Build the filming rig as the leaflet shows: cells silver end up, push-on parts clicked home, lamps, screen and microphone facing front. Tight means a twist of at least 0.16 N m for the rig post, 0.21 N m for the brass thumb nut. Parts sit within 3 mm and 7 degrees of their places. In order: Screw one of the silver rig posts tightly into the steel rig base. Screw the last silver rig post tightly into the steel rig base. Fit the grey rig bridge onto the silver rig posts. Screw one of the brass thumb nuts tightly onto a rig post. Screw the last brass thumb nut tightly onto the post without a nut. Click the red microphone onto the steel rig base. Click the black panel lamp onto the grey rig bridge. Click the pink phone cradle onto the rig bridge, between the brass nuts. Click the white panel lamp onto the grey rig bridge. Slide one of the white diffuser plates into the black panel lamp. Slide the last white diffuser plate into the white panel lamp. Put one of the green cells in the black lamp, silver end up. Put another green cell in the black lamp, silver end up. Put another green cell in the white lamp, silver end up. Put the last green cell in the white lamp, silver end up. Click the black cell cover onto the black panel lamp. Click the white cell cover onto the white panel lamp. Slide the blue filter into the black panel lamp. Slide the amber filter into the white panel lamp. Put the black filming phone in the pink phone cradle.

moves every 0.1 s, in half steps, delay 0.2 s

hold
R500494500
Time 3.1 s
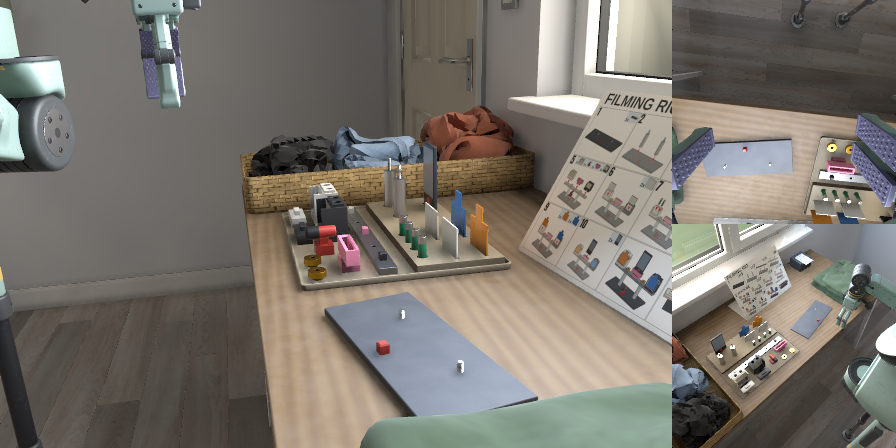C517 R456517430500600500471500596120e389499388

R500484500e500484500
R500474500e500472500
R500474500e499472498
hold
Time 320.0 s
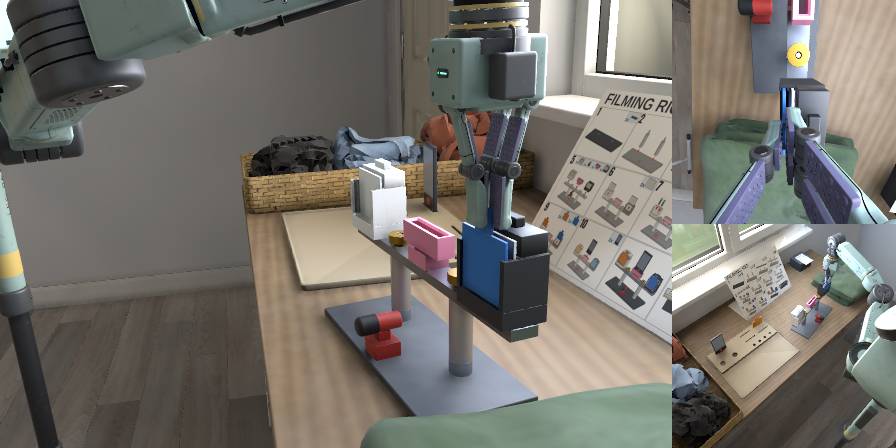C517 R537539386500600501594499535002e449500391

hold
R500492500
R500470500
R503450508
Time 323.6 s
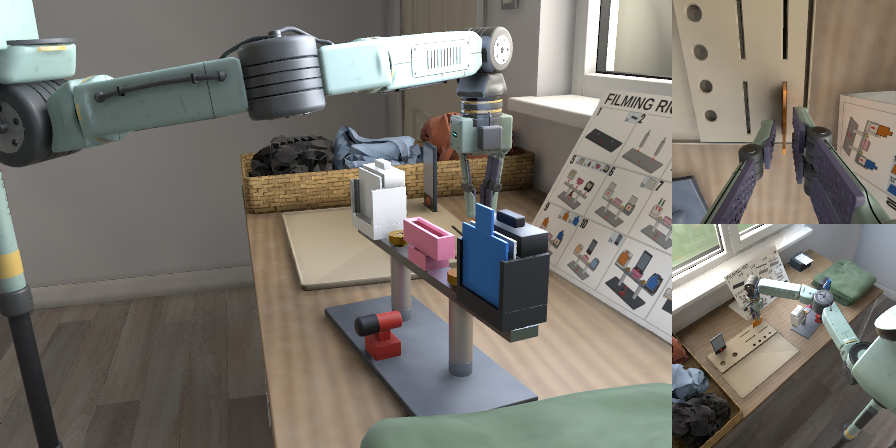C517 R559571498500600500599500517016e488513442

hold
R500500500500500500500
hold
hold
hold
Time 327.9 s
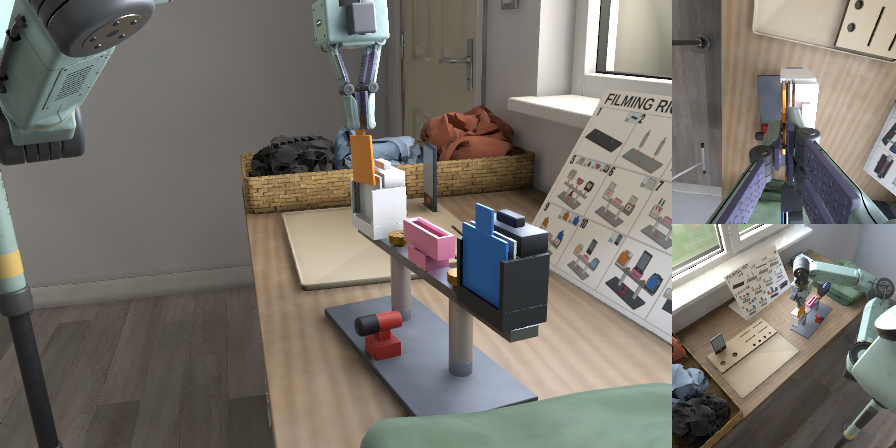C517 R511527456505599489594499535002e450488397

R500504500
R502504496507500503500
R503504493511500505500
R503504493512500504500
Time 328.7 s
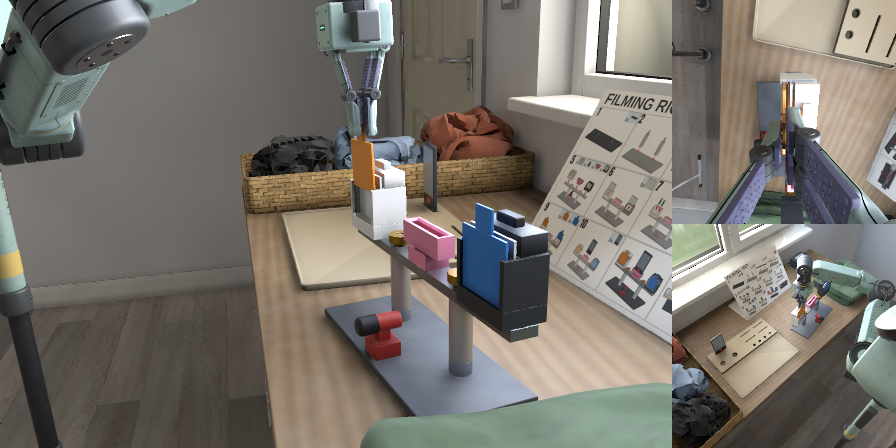C517 R511529454502600499594499535002e449494393

R501510497
R500512500
R500512500
R500510500
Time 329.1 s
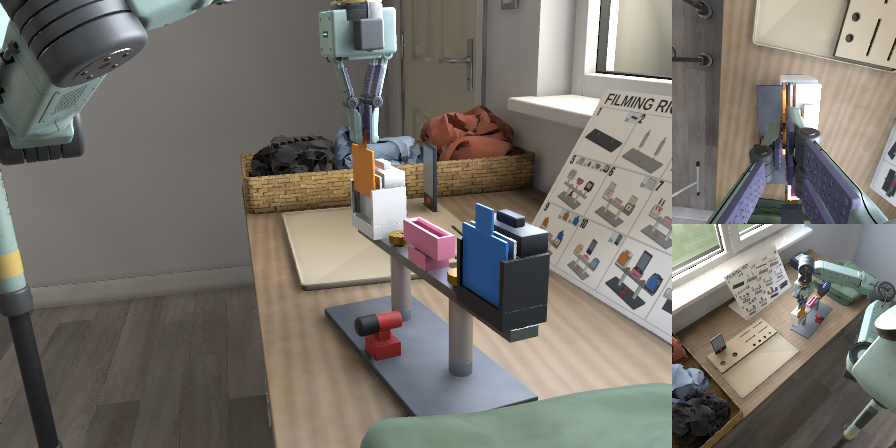C517 R511531453501600501594499535002e449495392

R500508500
R500510500
R500512500
R500512500
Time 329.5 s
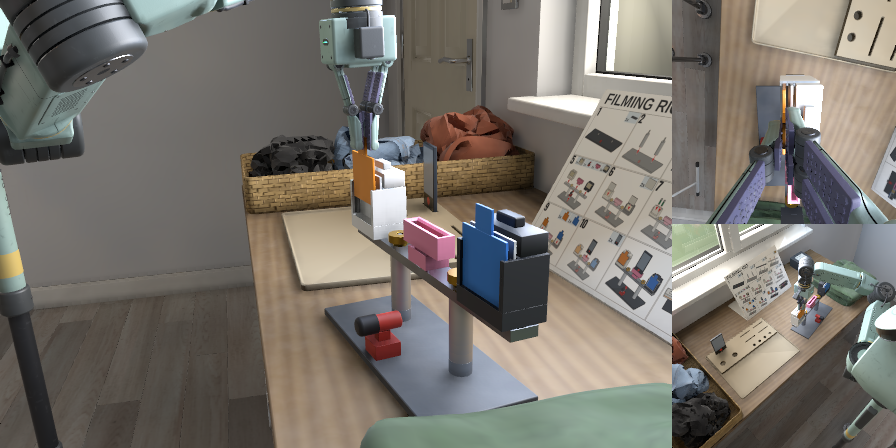C517 R511534453501600500594499535002e449496392

R500510500
R500510500
R500510500
R500510500
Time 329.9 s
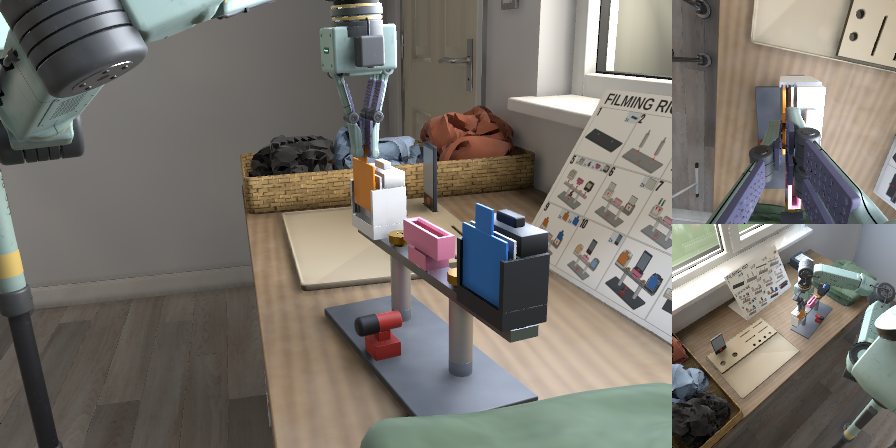C517 R511536453501600501594499535002e449498392

R500510500
R500510500
R500510500
R500510500
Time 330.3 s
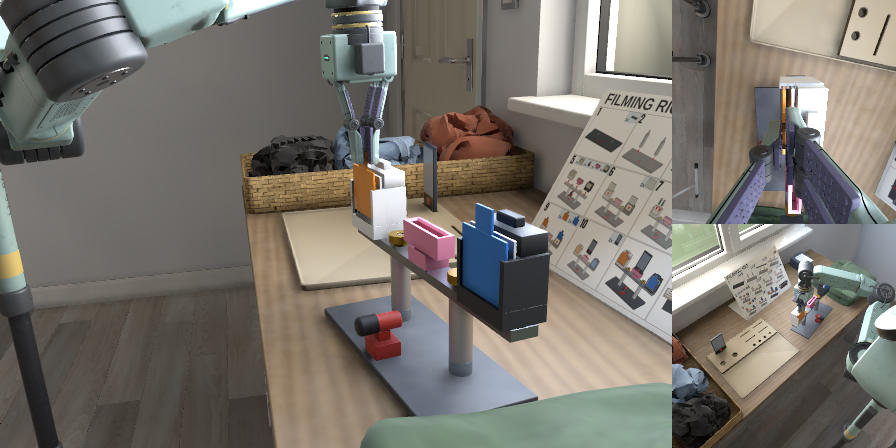C517 R512539453501600500594499535002e449499391

hold
hold
R500504500500500500510
R500504500500500500506
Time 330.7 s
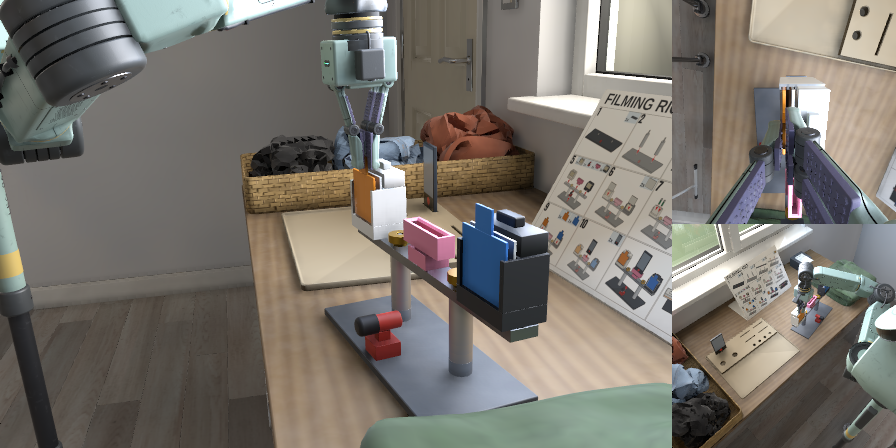C517 R512539453501600501594499535002e449499391

hold
R500500500
R500494500
R500482500
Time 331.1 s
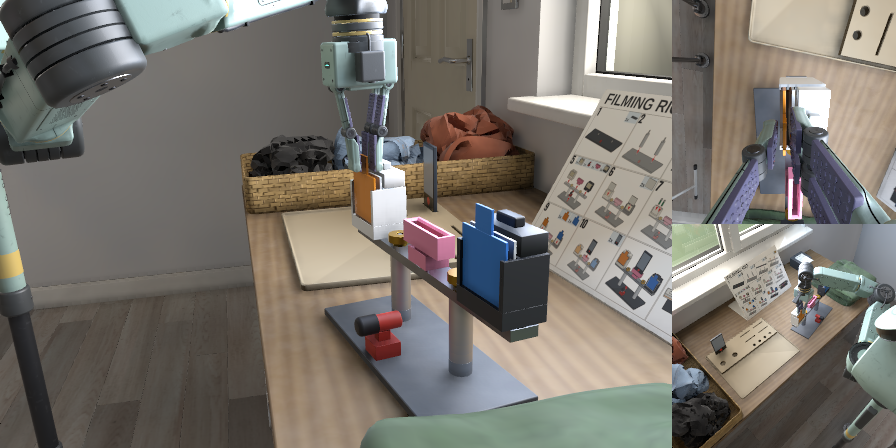C517 R512540453501600501594499535012e449499391

R500468500
R500454500
R500454500
R500474500
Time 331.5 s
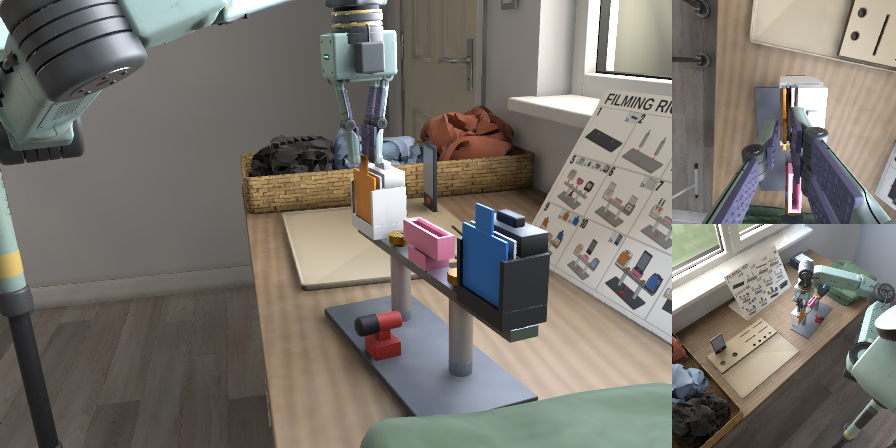C517 R512535453501600501594499535012e449496392

hold
hold
hold
B505504500
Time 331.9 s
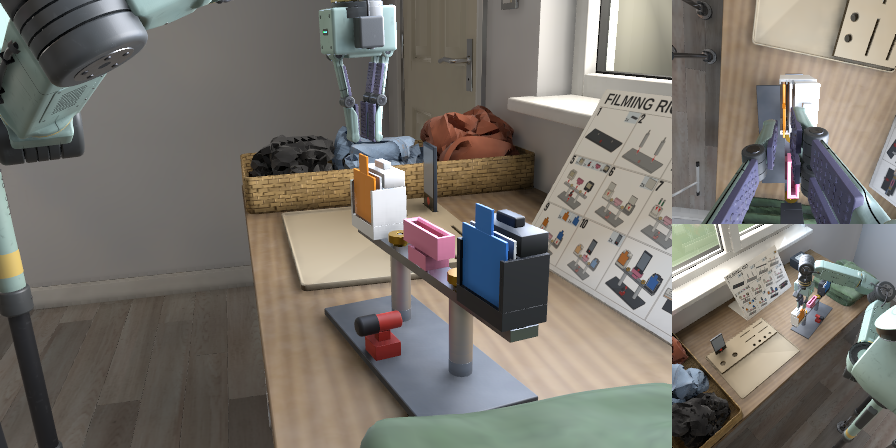C517 R512530453501600501594499535012e449495393

B516511500
B527519500
R503504505 B530521500
B523517500
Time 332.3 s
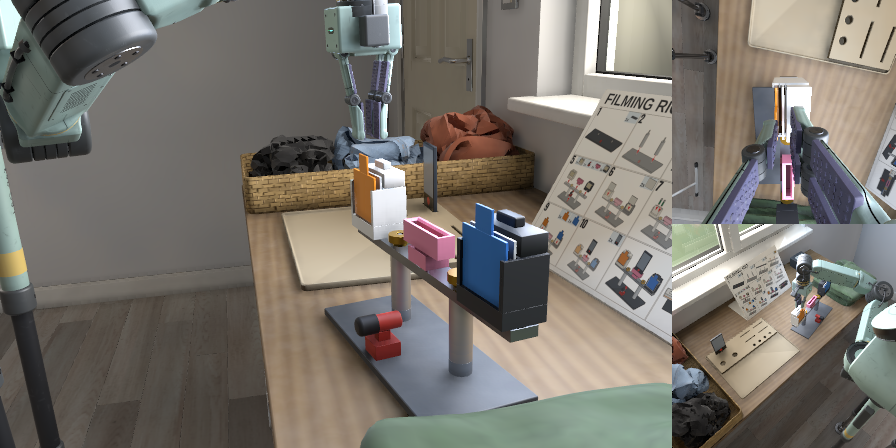C517 R518530460501600501594499535012e453495398

B510508500
hold
hold
hold
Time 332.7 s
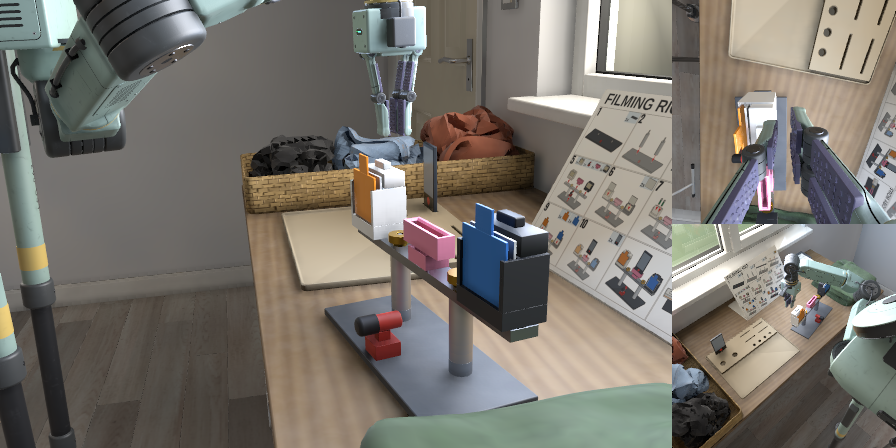C517 R521530464501600501594499535012e459495404

hold
hold
R501500504500500500511
R507502529500502500500
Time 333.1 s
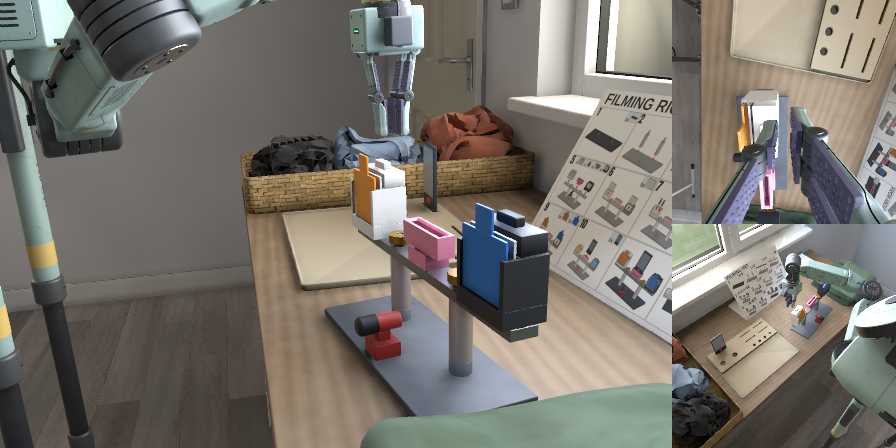C517 R521530464501600501594499535012e458495403

R517506556
R522508586500504500500
R529512606500506500500
R531512617500506500500
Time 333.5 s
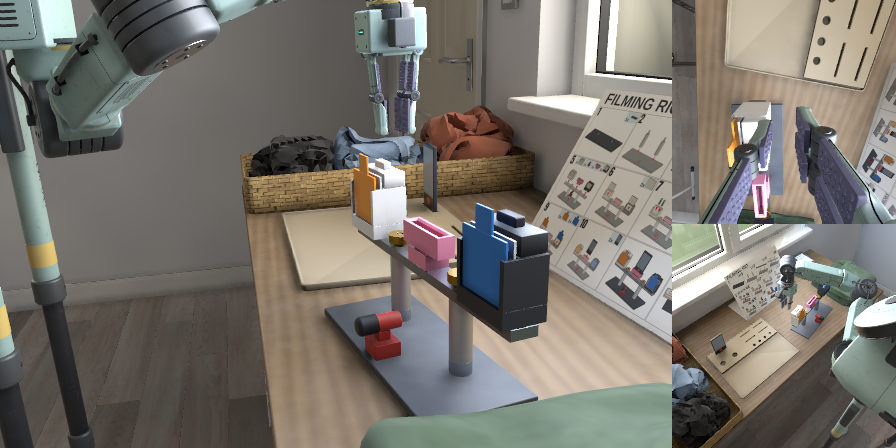C517 R524531475501600501594499533023e466493410

R532512621500506500500
R532510621500506500500
R532512618502506499500
R532514618502506499500
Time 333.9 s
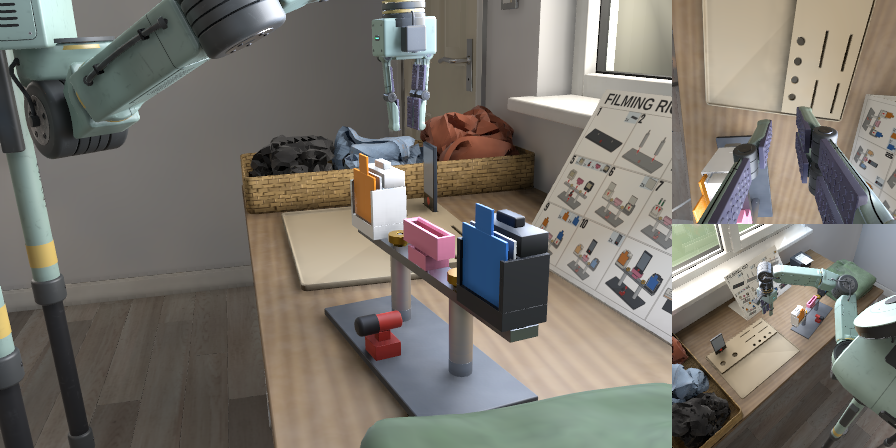C517 R532534504500600500596500528023e481491428

R532516621502506499500
R533520620501506497500
R532522618501508497500
R532522618502508499500
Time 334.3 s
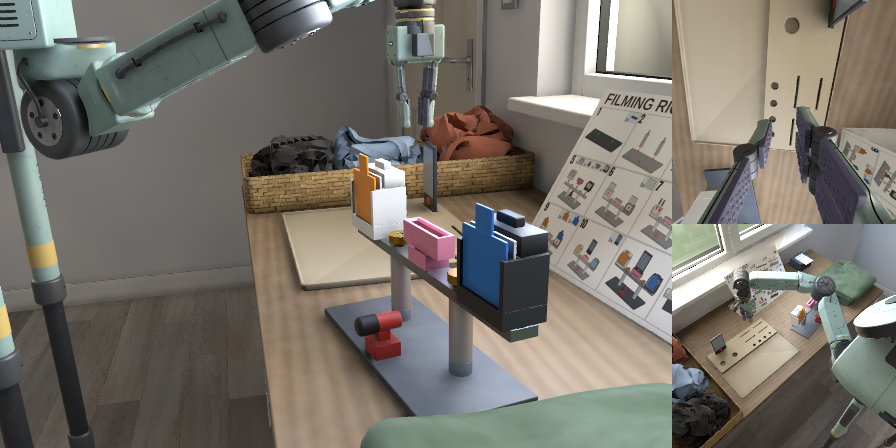C517 R539538529500600500597500524023e491492450

R533524620502506499500
R532528614501506497500
R530532608501506497500
R522538582
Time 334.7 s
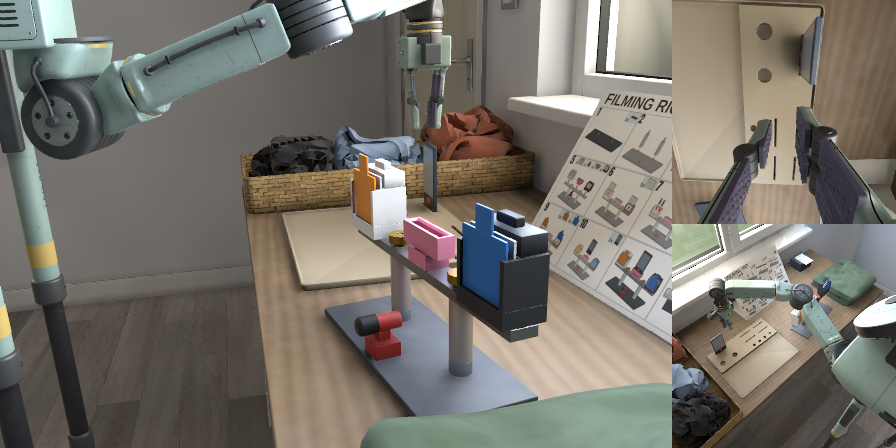C517 R545543554500600500598501519023e496496477

R514540553502502499500
R509526523
hold
R502500499
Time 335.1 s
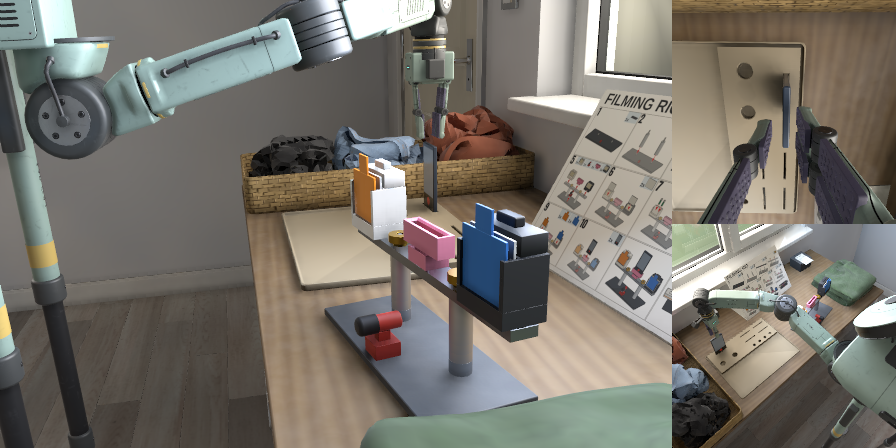C517 R548550564500600500599500517023e496501492

hold
R502502499
R502512499
R503524501
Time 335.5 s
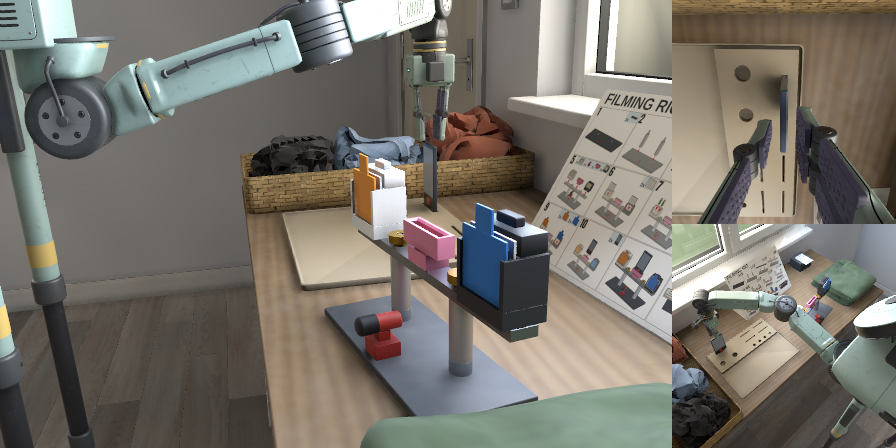C517 R548550564500600500599500517023e496501491

R503536501
R500542500
R500538500
R500526500
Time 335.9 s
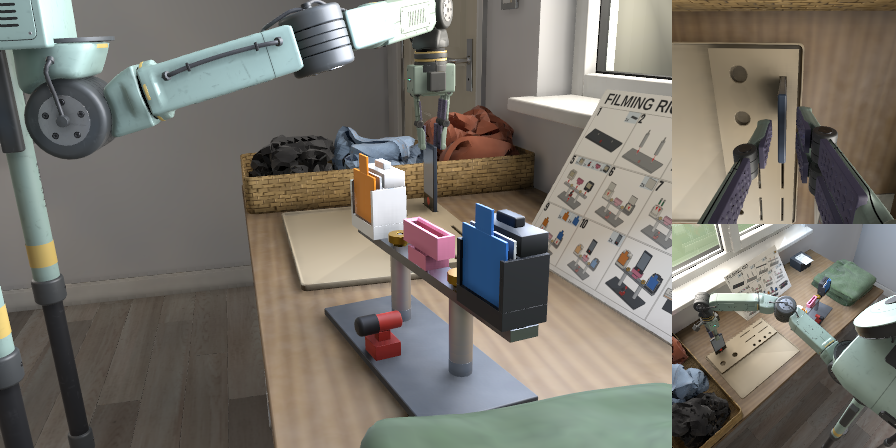C517 R548557564500600500599500517023e497504490

R500516500
hold
hold
hold
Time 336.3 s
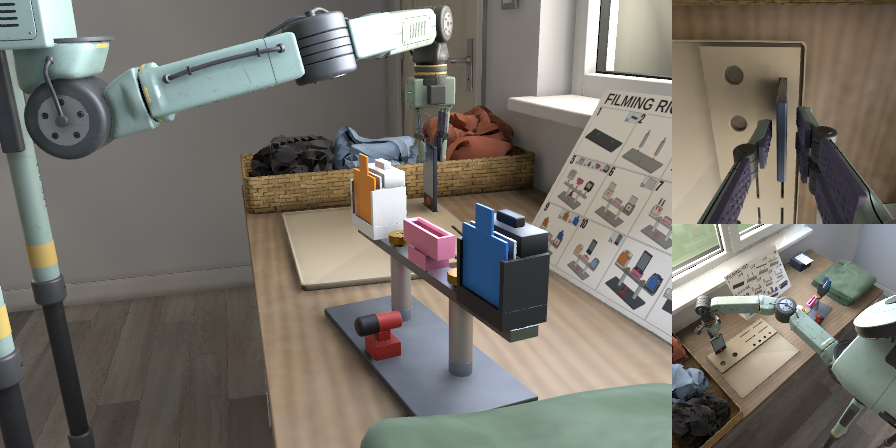C517 R548560564500600500599500517023e498506490

R500500500500500500477
hold
hold
hold
hold
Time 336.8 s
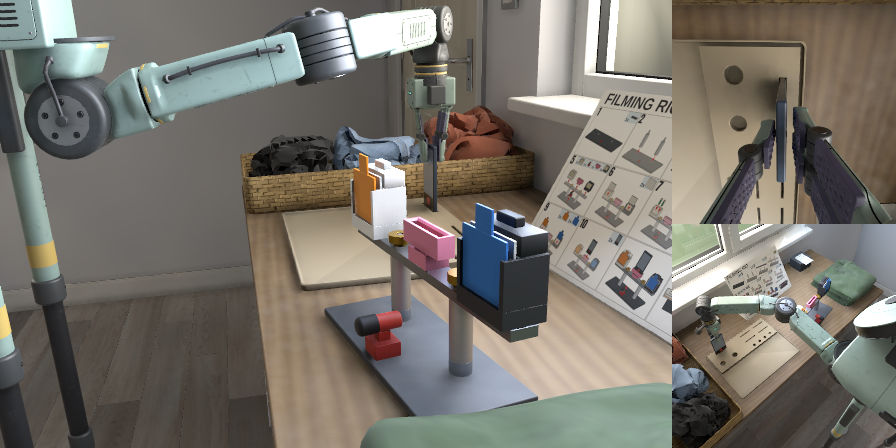C517 R548560564500600500599500517009e498506490

hold
hold
hold
hold
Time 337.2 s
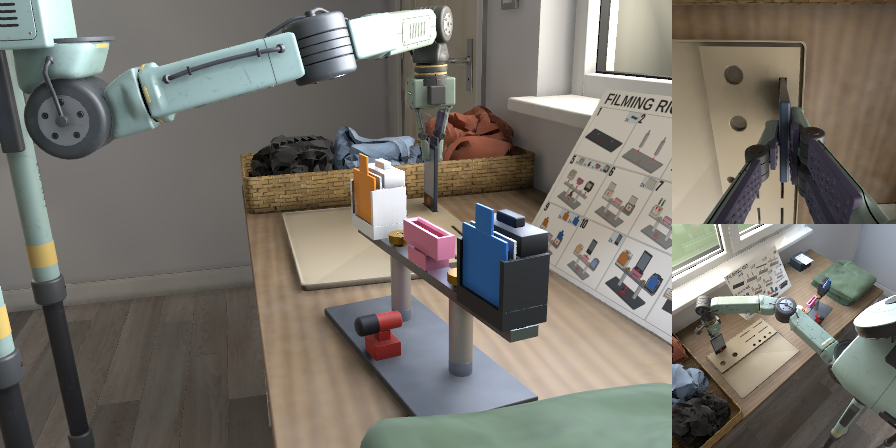C517 R548561564500600500599500517007e498506489

hold
R498490501
R500478500
R500464500
R500456493
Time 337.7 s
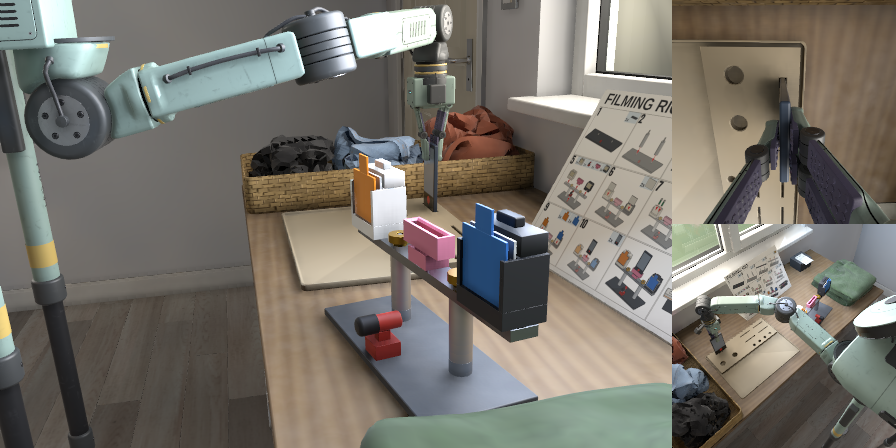C517 R548559564500600500599500517007e497505490

R503450462
R509446424500498500500
R511452398500496500500
R511460384500496500500
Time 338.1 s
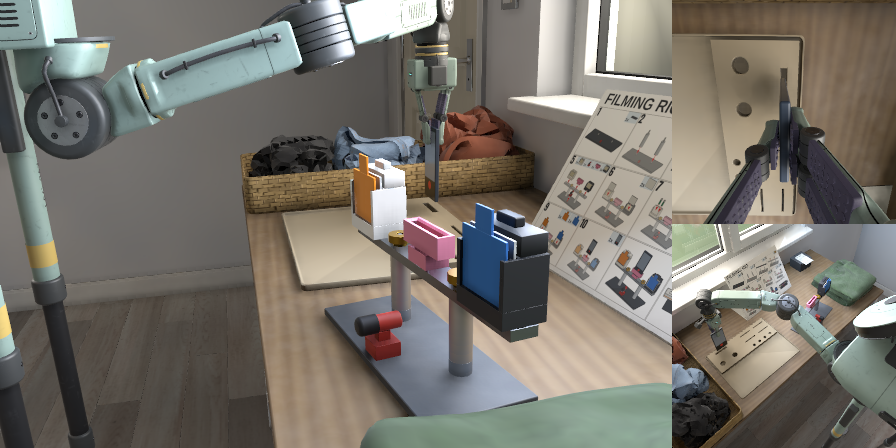C517 R549549556501600500598499518007e497500483

R507466379498496501500
R504466374498496501500
R499468377499494503500
R499468375
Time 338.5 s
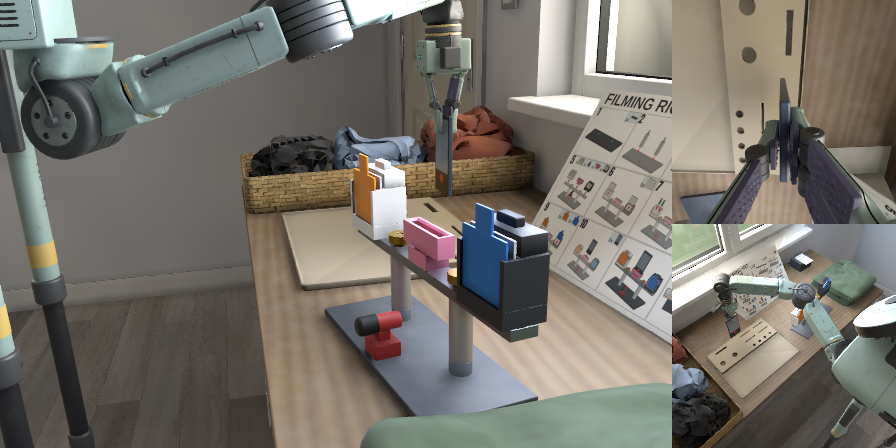C517 R551541531501600500598499521007e495495461

R496468377500496500500
R492468377500494500500
R488468375
R486468376499496503500
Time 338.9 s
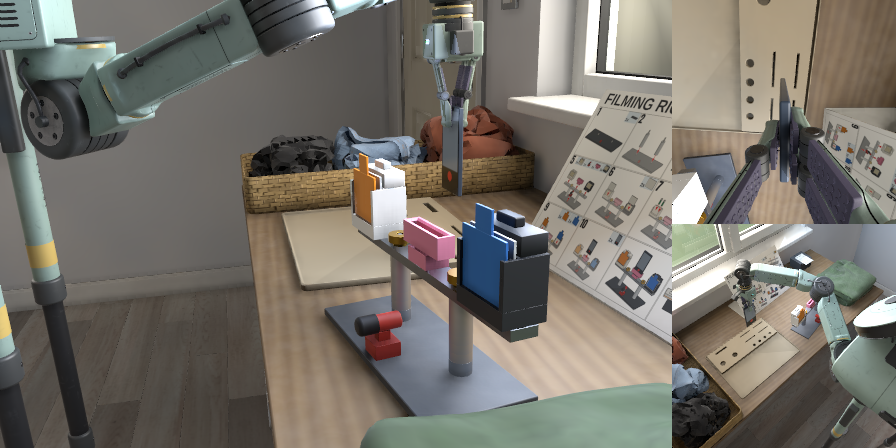C517 R550534504501600501597499525007e488492440

R484468380499494503500
R481468380498494501500
R477468380498496501500
R473468378500496500500
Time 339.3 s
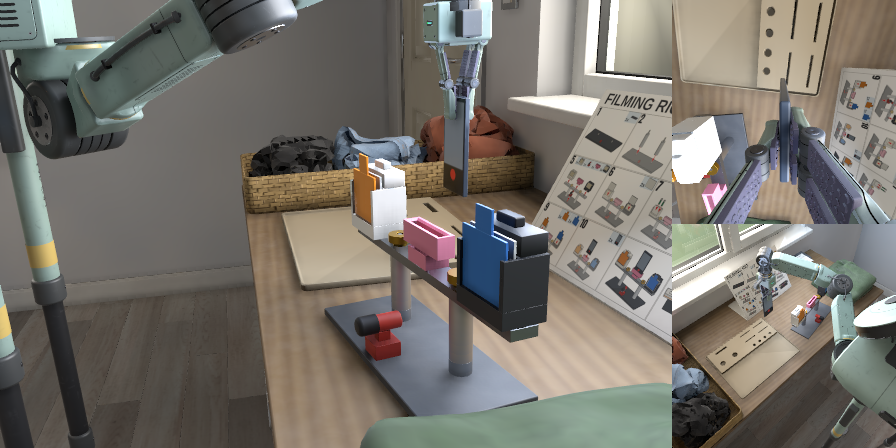C517 R546527478500600501596499528007e477490424

R471470382500496500500
R467468380500496500500
R463468382498496501500
R463472385498496501500
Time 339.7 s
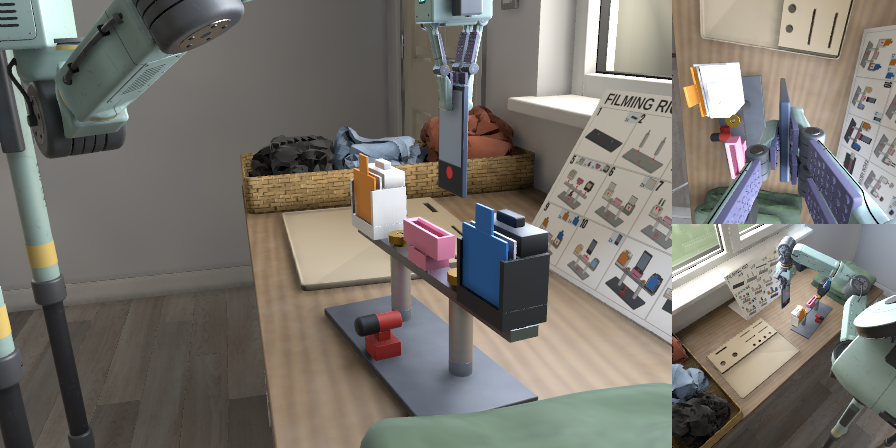C517 R540520452501600501595499531007e464489411

R460482384498494501500
R459498390
R468518418501498502500
R482530452501498502500
